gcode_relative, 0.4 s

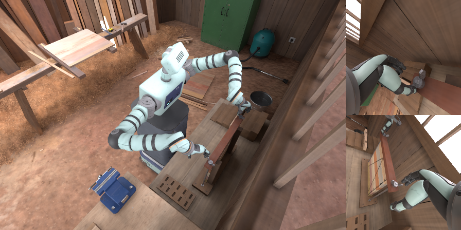R 489 -321 455, 4 4 -100, 72 69 5, 61, tips 12 2 104, 18 76 106, 4 77 105. L 549 139 382, 2 5 -100, -52 -85 -6, 50, tips 13 -5 104, 18 -68 105, 3 -68 105. Base. Camera 649 -738 1286, -38 51 -77, 80 59 0

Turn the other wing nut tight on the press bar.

T1 G91 G1 X-0.4 Y-0.4 Z0.1 A0.0 B0.0 C0.0 S61.5
T2 G91 G1 X-4.4 Y-4.1 Z30.1 A0.0 B0.0 C-0.5 S57.6
T2 M100 (thumb) -0.6 3.7 0.6
T2 M100 (index) 0.1 -1.4 0.3
T2 M100 (middle) 0.0 -1.8 0.1
